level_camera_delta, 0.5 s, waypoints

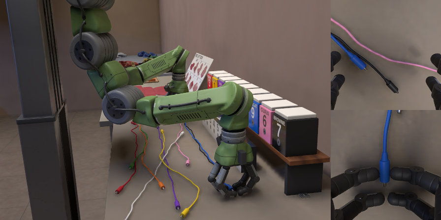R 156 448 849, 0 100 0, 96 0 30, 11, tips 18 -15 130, 18 13 130, -18 9 129, -18 -10 129. L 34 402 1571, -8 99 7, -74 -10 66, 121, tips 18 69 147, 18 -69 147, -18 -69 147, -18 69 147. Base. Camera 447, -1 24 97, 100 5 0

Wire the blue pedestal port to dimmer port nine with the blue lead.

R498463506500500500512t500495500i500507501m500510502r500490502 L517479485497476496465t500485500i500523500m500522500r500478500 B500500500
